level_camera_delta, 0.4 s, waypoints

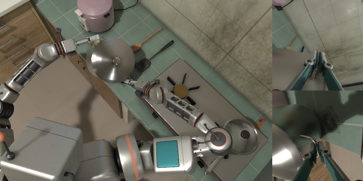R -14 1088 440, -66 57 49, 38 82 -44, 7. L -177 916 621, 88 15 46, 37 -82 -44, 8. Camera 1195, 4 94 34, 100 -4 0

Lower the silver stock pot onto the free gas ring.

R533358463504500504493 L499496499457499463492
